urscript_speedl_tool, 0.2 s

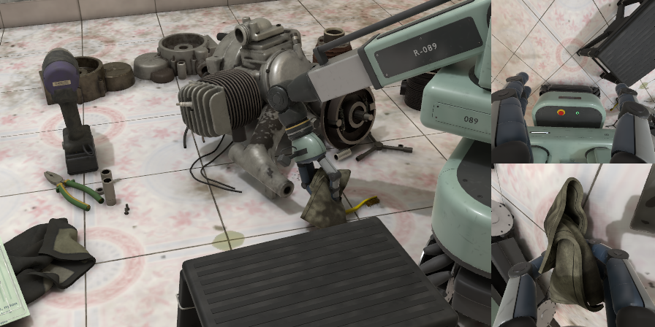R 162 844 1160, 38 82 -42, -54 57 62, 14, tips 0 -21 144, 12 10 145, -12 9 144. L 338 370 526, 0 100 0, -85 0 53, 126, tips 0 75 145, 12 -74 147, -12 -74 147. Camera 895, -2 54 84, 100 3 0

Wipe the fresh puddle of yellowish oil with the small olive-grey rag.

speedl(in_tool([-0.050, -0.105, -0.015, 0.07, -0.14, -0.08]), a=5) # right
rq_move(254) # right
set_thumb([0.000, 0.000, 0.000]) # right
set_index([0.000, 0.000, 0.000]) # right
set_middle([0.000, 0.000, 0.000]) # right
speedl(in_tool([0.000, 0.000, 0.000, 0.00, 0.00, 0.00]), a=5) # left
rq_move(0) # left
set_thumb([0.000, 0.000, 0.000]) # left
set_index([0.000, 0.000, 0.000]) # left
set_middle([0.000, 0.000, 0.000]) # left
